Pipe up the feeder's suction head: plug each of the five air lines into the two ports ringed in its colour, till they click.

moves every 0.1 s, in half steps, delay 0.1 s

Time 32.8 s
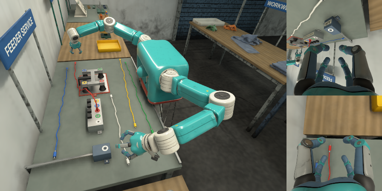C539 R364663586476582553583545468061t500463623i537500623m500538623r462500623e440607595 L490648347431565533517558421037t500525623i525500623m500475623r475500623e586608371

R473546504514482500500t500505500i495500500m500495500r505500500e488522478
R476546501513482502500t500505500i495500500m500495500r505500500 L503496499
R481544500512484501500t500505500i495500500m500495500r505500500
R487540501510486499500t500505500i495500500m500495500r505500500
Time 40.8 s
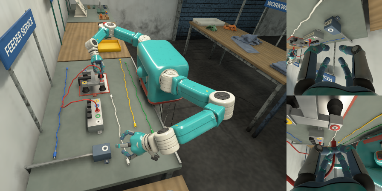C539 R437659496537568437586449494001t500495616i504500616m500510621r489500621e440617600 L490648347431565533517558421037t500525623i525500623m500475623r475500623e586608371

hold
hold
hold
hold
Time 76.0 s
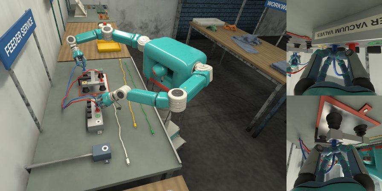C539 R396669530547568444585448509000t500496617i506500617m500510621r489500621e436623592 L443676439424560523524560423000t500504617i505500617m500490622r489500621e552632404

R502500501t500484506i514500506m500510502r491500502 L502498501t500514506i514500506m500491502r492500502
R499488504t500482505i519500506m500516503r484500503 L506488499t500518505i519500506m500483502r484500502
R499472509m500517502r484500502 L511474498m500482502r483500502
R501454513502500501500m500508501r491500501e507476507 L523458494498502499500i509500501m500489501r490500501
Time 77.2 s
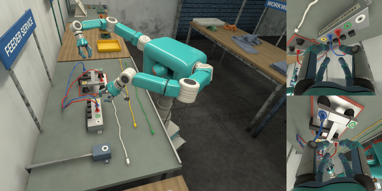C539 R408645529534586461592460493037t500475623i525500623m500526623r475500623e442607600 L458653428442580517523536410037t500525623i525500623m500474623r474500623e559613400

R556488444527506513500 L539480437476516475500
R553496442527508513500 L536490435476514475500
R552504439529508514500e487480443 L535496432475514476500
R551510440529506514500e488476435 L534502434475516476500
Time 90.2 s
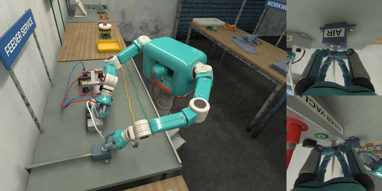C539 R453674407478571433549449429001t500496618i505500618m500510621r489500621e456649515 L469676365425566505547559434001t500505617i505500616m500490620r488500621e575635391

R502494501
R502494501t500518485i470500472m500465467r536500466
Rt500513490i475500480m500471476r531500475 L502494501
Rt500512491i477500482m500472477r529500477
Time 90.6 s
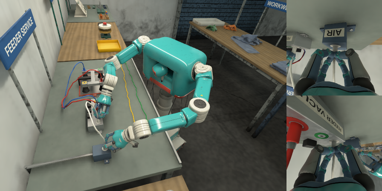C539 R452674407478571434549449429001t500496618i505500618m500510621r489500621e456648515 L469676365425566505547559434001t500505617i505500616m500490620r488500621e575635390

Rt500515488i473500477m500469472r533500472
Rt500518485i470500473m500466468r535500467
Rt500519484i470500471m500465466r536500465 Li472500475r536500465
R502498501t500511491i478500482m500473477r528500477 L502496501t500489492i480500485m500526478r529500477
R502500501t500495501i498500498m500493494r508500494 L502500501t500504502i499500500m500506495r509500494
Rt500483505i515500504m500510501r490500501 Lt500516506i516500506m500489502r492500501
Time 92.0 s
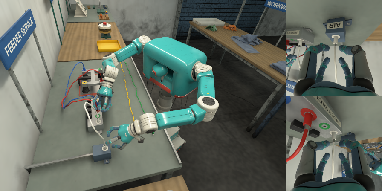C539 R454664413480571433552449431038t500475623i525500623m500526623r474500623e451644519 L475666365425566505547559434037t500525623i525500623m500474623r474500623e584628388

R509422530500484500500 L551436517
R508426527500482500500 L554446524
R508432520500484500500 L553460528
R505450511500488500500 L538478525
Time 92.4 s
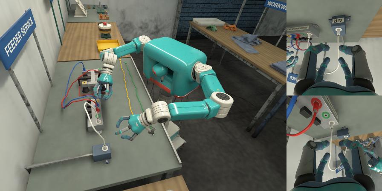C539 R457646420490571431560449439037t500475623i525500623m500525623r475500623e446636523 L487651368425566505548559434037t500525623i525500623m500474623r474500623e597620386

R501468506500490500500 L524490518
R501486503 L511498509
hold
L502496501
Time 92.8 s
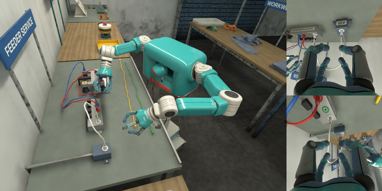C539 R457639422495571430565449443037t500475623i525500623m500525623r475500623e446633523 L493648372425566505548558434037t500525623i525500623m500474623r474500623e603617386

L502496501
B499500499
B495500491
B487500475
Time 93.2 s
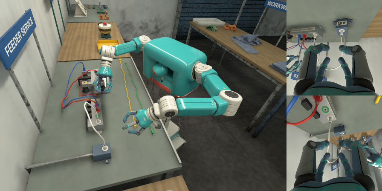C539 R457639422495571430565449443037t500475623i525500623m500525623r475500623e446633523 L493649372425566506547559434037t500525623i525500623m500474623r474500623e603617386

R501494506 L501494506 B477500457
B470500444
R504496505 L502496504 B467498434
R499500502 L499500502 B467497430
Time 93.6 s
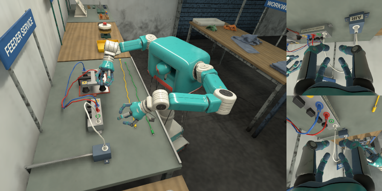C539 R456639438488571431559449437037t500475623i525500623m500525623r475500623e454633540 L486648385426566513541559430037t500525623i525500623m500474623r474500623e598617388

B469496426
B474495429
B482493441
B491491459
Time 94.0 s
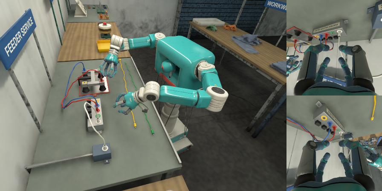C539 R456638463477571433549449429037t500475623i525500623m500525623r475500623e469633562 L478648406429566524529559424037t500525623i525500623m500474623r474500623e589617392

R497500498 L497500498
hold
R508494496 L508496496
hold
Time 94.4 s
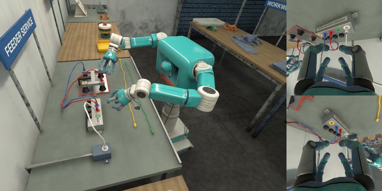C539 R452639470474571435544449426037t500475623i525500623m500525623r475500623e473633570 L471649412431567528525559423037t500525623i525500623m500474623r474500623e580617392

R502498501
hold
hold
hold
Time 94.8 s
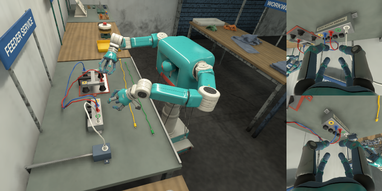C539 R453639470474571435544449426037t500475623i525500623m500525623r475500623e473633570 L471649412431566528525559423037t500525623i525500623m500474623r474500623e581618392

hold
R501500513506498499500 L504498501495504497500 B500500500
R503502528513496499500 L509500501489508491500
R502504554523494498500 L514504504482512483500
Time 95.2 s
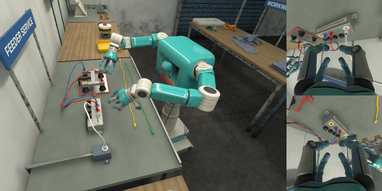C539 R453639472475573437545451425037t500475623i525500623m500525623r475500623e472632570 L472649412433569528525556421037t500525623i525500623m500474623r474500623e581617392

R509508578528490497500 L523508505477514480500
R510510593528490497500 L526510505474516481500
R509514599529490495500 L524512504474516481500
R508514601531490497500 L526514505476516479500
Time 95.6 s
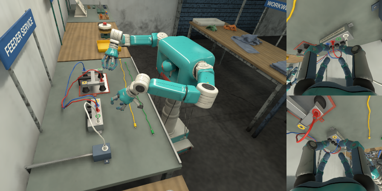C539 R454642490479585452549466420037t500475623i525500623m500525623r475500623e471630579 L477652412446582521522538410037t500525623i525500623m500474623r474500623e578614393

R508514601531490497500 L527514506476518479500
R509516602531490497500 L527514506476518479500
R508516601529490495500e500484562 L524514507476516479500
R508516601529490495500e504460570 L524516507476516479500
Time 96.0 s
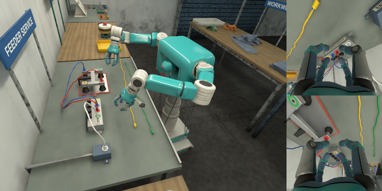C539 R455647512484594471555484418037t500475623i525500623m500525623r475500623e469629591 L483656413462592511514518403037t500525623i525500623m500474623r474500623e575612395

R508516601530490498500e508448575 L524516507476516479500
R509516599530490498500e514452569 L526516505476516479500e490494508
R509520599529492495500e517458564 L523518505476516479500e480494513
R509518599529492495500e519468558 L521518504476516479500
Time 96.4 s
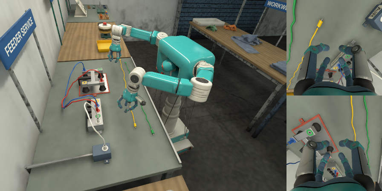C539 R456651535487599492561501421037t500475623i525500623m500525623r475500623e471619608 L488660414478598497503498400037t500525623i525500623m500474623r474500623e571609397

R508518601531490497500e521472555 L523518505476516479500
R509520599531490497500e523472552 L523520505474518481500
R509520599530490498500e526474551 L521522504474518481500
R509522599528490497500e526484551 L518522505476516479500
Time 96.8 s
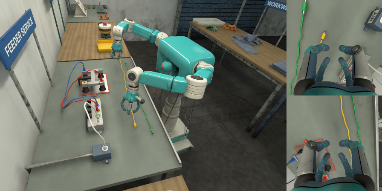C539 R457657558489598514567518428037t500475623i525500623m500525623r475500623e476612620 L493665414492598480488479403037t500525623i525500623m500474623r474500623e566608400

R509524599529490495500e525488545 L520522506476516479500
R509526599531490497500e527484542 L518524505476516479500
R508526596530490498500 L517526504476516479500
R508530596531492497500 L516526505476516479500
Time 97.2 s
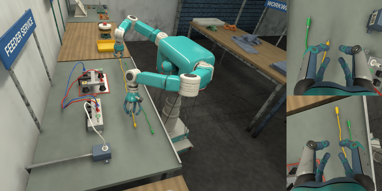C539 R458662577489594533572530437037t500475623i525500623m500525623r475500623e482609631 L497670415502594465473467409037t500525623i525500623m500474623r474500623e561608403

R508532596531492497500 L513526506476516479500
R508536596530490498500 L511528505476516479500
R508540594528490497500 L509530504476516482500
R508546582528492497500 L507528504476516482500
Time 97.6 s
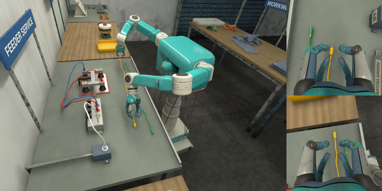C539 R460669599488584552576542451037t500475623i525500623m500525623r475500623e488611640 L500676415512584447456457421037t500525623i525500623m500474623r474500623e554610408

R506548567526492498500 L503524502479514481500
R504540541518494498500 L502518501486510488500
R501526520 L503510499
R503512507 L503504499498502499500
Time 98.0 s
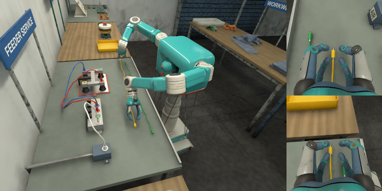C539 R460680614486573566580548464037t500475623i525500623m500525623r475500623e490615644 L501682415515573434443452434037t500525623i525500623m500474623r474500623e548614413

hold
hold
hold
R498502499500498500500 L504502501
R495510497 L504508501
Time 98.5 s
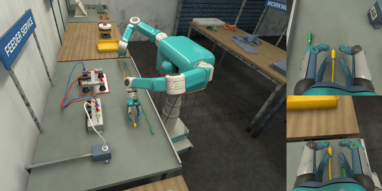C539 R460681615486573567580548464037t500475623i525500623m500525623r475500623e490616644 L501683415515573433442452434037t500525623i525500623m500474623r474500623e548614413

R491524496500496500500 L506520499500502500500
R487534494 L506530499
R489540495500498500500 L504534501500502500500
R492540497e485514483 L503532499
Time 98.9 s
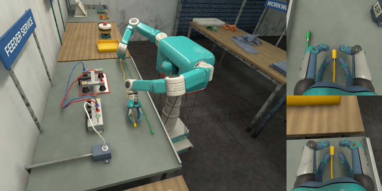C539 R458687614485573566581548466037t500475623i525500623m500525623r475500623e488618642 L502687415514573433442452435037t500525623i525500623m500474623r474500623e547617412

R498530499e491510492 L503524499
R502522501t500503500i498500500m500500501r500500501e494510494 L502516501t500498500i497500500m500502500r502500500
R502520501t500508498i488500496m500493498r507500498 L500516500t500492497i488500496m500509497r510500497
R500518500t500517492i475500488m500482491r517500491 L499516502t500482492i475500488m500520490r521500490
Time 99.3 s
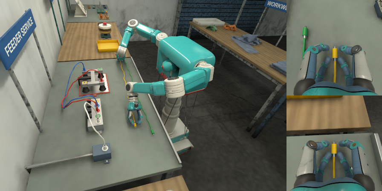C539 R457692613484573566580549466029t500475623i525500623m500518621r482500620e486620640 L502692415513573433442451435032t500525623i525500623m500479621r479500622e547620413

R502516501t500521488i470500481m500477485r523500485 Lt500475486i466500477m500529481r530500480
R503514502t500515492i480500488m500481489r519500489 L502508501t500480488i473500480m500525482r526500481
R504514501t500509496i483500490m500477485r523500485 L501508503t500486491i477500483m500528478r530500476
R503516499t500507497i483500489m500476483r525500483 Lt500487492m500529477r532500474
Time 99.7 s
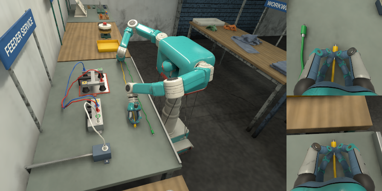C539 R457693612484574566580549465004t500494614i507500615m500511619r488500619e485621640 L502693415513573433442451435003t500506615i506500614m500489618r487500619e546620413

Rt500508496i481500488m500475481r526500481 L501510503t500486491i477500483m500530476r532500472
Rt500509495i480500487m500473480r527500480 L501510503t500485490i475500480m500531473r534500470
R504518501t500510494i479500486m500472479r529500478 Lt500484488i474500478m500532470r535500468
Rt500511492i477500484m500471477r530500476 Li473500477r535500467
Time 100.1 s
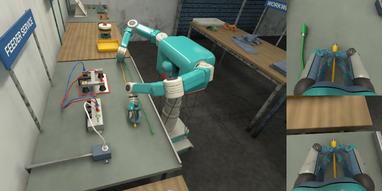C539 R457693612484573566580549465003t500494616i507500615m500511619r488500620e485621639 L502693416513573433442451435002t500506615i506500615m500490619r488500620e546621414

Rt500513491i476500482m500470475r531500475 Lt500483487m500533469
Ri475500481m500470474r532500474
Rt500514490i475500480m500469473r532500472
Ri474500479m500469472r533500471 L500512500r536500466
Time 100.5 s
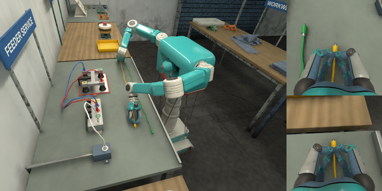C539 R457693612483573566580549466002t500495616i506500616m500510620r489500620e485621639 L502693416513573433442451435001t500505616i505500615m500490619r488500620e546621414

Rt500515489i473500478m500468471r534500470
Rt500515488i473500477m500467469r534500468 Lm500533468
Rt500516488i472500476r535500467
Rt500516487m500466467
R503512499 L499508502
R504502491 L498502506
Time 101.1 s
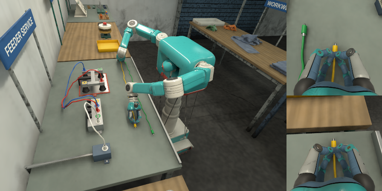C539 R457693612484573567580549466001t500495616i506500616m500510620r489500620e485621639 L502693416513573433442451435001t500505616i505500615m500490620r488500621e546621414

R504476479 L497488515503500499500
R506446466496500499500i472500476 L495470523503498502500i473500476
R503420456488504504500t500515488r535500467e501452488 L491452525509494508500t500483487r536500465
R496410452478508505500t500511493i478500484m500471476r530500476e506446492 L488444526516490515500i472500476
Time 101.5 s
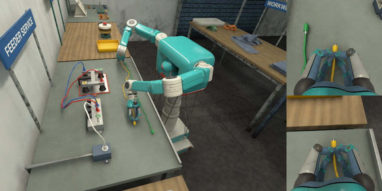C539 R458685606484575565580548464000t500496615i505500616m500510620r489500620e484619638 L500689420514574434443452434001t500505616i505500616m500490620r488500621e545619414

R486412445472510503500t500508495i481500487m500474479r527500480e506460494 L483446522522486522500
R478420440469512503500t500509494e503468492 L476448522523482523500i472500475m500534467
R474430435468512505500i480500486m500473479r528500479 L470450521524482521500t500482486i472500474m500534466r537500465
R471434428468512505500t500510493i479500485 L465452520525484524500
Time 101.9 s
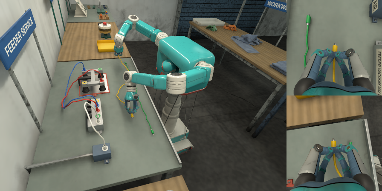C539 R454667593486586549576541449001t500495617i506500617m500510621r489500621e485609636 L495678425508585449458456420001t500504616i505500616m500490620r488500621e548613413

R469440424468512505500 L463458519525484524500
R467446423467512507500m500473478 L461460520523484523500t500482485i471500474m500535465r537500464
R465452422467512507500r529500478 L459462518523482523500
R465454419468512505500 L458466520525482524500
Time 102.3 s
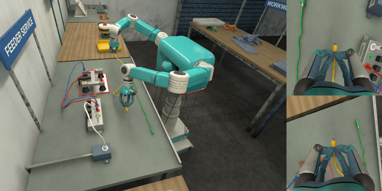C539 R447655575486595527569529433001t500495617i506500617m500510621r489500621e482606630 L486669430498594466476466409000t500504617i505500616m500490621r488500621e550611412

R464458416468510505500 L457468522525484524500i471500473
R464464414468510505500t500511493 L455470521525484524500
R464468414467512507500 L454472522525484524500
R464472414467512507500m500472478 L455474521523484523500
